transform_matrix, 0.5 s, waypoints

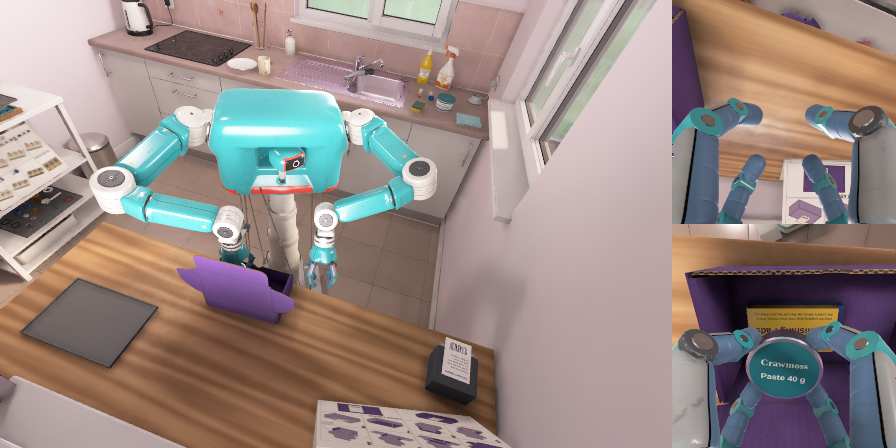R 397 -152 979, -1 -2 -100, 93 38 -2, 50, tips 0 -31 123, 31 0 123, 0 32 123, -32 0 123. L 459 105 979, 42 -5 -91, -54 79 -29, 47, tips 0 30 123, 30 0 123, 0 -31 123, -31 0 123. Base. Camera 1027 -20 1840, -67 17 -72, 15 98 10
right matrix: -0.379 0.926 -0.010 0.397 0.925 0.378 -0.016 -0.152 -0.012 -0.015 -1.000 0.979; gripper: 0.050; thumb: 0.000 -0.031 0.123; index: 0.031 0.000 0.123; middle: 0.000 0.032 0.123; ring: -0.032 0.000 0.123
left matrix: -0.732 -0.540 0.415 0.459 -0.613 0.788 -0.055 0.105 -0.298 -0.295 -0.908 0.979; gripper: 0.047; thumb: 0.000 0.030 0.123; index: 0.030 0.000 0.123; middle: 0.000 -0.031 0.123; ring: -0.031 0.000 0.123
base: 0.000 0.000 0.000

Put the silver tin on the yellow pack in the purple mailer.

right matrix: -0.379 0.925 -0.005 0.411 0.925 0.379 -0.013 -0.142 -0.010 -0.010 -1.000 0.918; gripper: 0.035; thumb: 0.000 -0.022 0.120; index: 0.018 -0.002 0.119; middle: -0.002 0.017 0.118; ring: -0.016 -0.002 0.118
left thumb: 0.000 0.030 0.122; index: 0.030 0.000 0.122; middle: 0.000 -0.030 0.122
base: 0.000 0.000 -0.001
